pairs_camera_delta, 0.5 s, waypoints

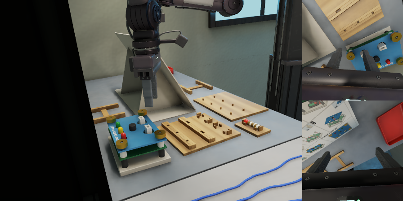R 24 -275 1023, 9 93 36, 10 -37 93, 110. L 1 -7 598, 9 93 36, -21 37 -91, 50. Base. Camera 322, -9 -93 -36

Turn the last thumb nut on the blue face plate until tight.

R: position x=+1 y=+0 z=-1 rotation rx=+0.0 ry=+0.0 rz=+0.1 | L: position x=+74 y=-19 z=-32 rotation rx=+0.1 ry=+0.1 rz=+0.0 | base forward=+0 left=+0 turn_left=+0.0
